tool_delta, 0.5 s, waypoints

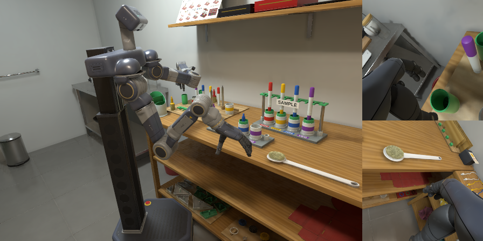R 163 471 831, 0 100 0, 100 0 -9, 96, tips 15 -12 123, 21 106 124, 4 106 125, -13 107 122, -28 104 102. L -28 460 1944, 1 100 -1, 18 -1 -98, 72, tips 15 -3 124, 24 -90 125, 7 -90 125, -10 -40 66, -21 -39 59. Base. Camera 602, -3 36 93, 100 9 0

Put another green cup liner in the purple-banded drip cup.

R499500500500500500500 L501501515500499500499t500500500i500500500m500500500r500500500l500500500 B500500500
